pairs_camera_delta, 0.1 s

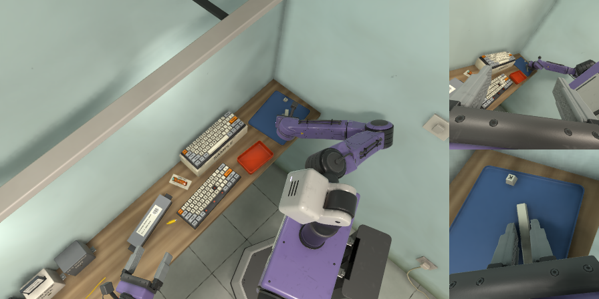R 284 -147 1573, 14 -31 94, 98 14 -10, 22. L -202 297 966, 34 -77 53, 86 4 -50, 94. Base. Camera 1376, -3 -45 -89

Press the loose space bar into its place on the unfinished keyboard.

R: position x=+0 y=+0 z=+0 rotation rx=-0.1 ry=+0.0 rz=+0.0 grip=-9 | L: position x=+0 y=+0 z=+0 | base forward=+0 left=+0 turn_left=+0.0
